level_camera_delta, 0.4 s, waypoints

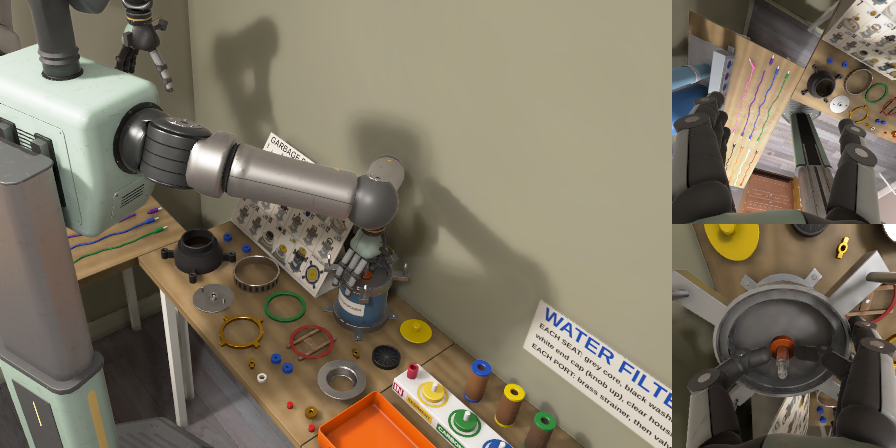R 153 1064 1205, -1 100 1, -77 0 -64, 23, tips 0 -22 129, 23 77 145, 0 18 131, -23 77 145. L -437 729 1540, 0 100 -1, 86 0 -50, 126, tips 0 76 145, 23 -74 147, 0 -74 147, -23 -74 147. Base. Camera 1201, 4 60 80, 100 -7 0

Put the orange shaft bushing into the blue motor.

R500500500500500500503t500498500i500500500m500501500r500500500 L500500499 B500500500
